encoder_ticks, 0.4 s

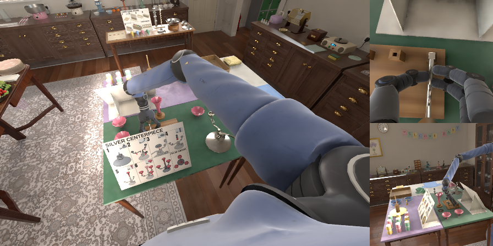R joints 83 6 -127 52 -73 37 50, 805 -92 40, -44 4 -90, 7 100 0, 3, tips 0 -14 158, 15 11 160, -15 10 159. Torso joints 856. Base. Head -24 49. Camera 129 -61 891, 60 -25 -76, -41 -91 -1
2992,2115,602,2639,1222,2469,2614,3,0,-14,158,15,11,160,-15,10,159,856,0,0,2048,1776,2605

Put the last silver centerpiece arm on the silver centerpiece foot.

3040,2161,617,2735,1232,2433,2621,0,0,1,147,15,-4,151,-15,-4,151,859,0,0,2048,1776,2605
